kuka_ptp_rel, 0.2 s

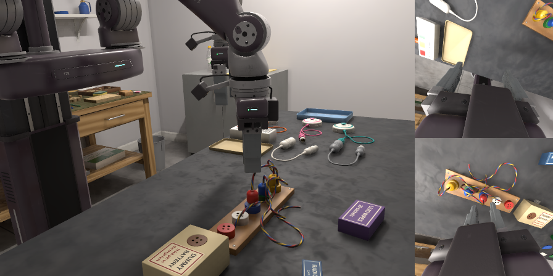R joints -13 64 13 55 0 49 -15, 580 -70 111, 0 0 -100, 46 -89 0, 29. L joints -5 26 22 106 0 25 12, 422 160 182, 0 0 -100, 13 -99 0, 94. Torso joints 791. Camera 816 -615 341, -49 82 -29, 87 50 -6

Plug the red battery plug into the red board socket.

R: PTP_REL {A1 -0.08, A2 4.64, A3 0.04, A4 -2.87, A5 -0.04, A6 -1.79, A7 0.40}
R: GRIP(18.8)
L: PTP_REL {A1 0.00, A2 -0.04, A3 0.02, A4 0.06, A5 0.00, A6 -0.05, A7 -0.01}
